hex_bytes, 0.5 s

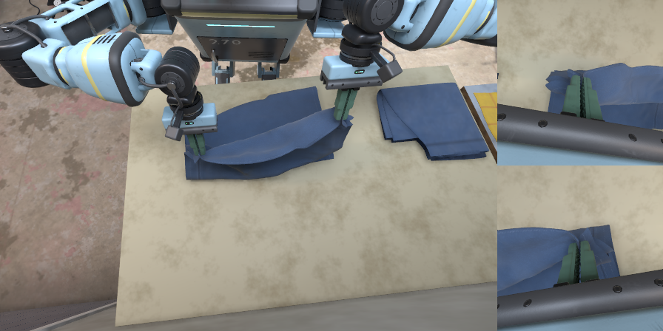R -122 561 255, 4 95 -32, -100 1 -9, 4. L 208 470 303, 3 92 -40, -100 -1 -10, 3. Base. Camera 739, 0 94 35, 100 0 0

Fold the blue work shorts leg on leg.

81B81580A800800800F9F81E8168017F2800818FB17E8806803
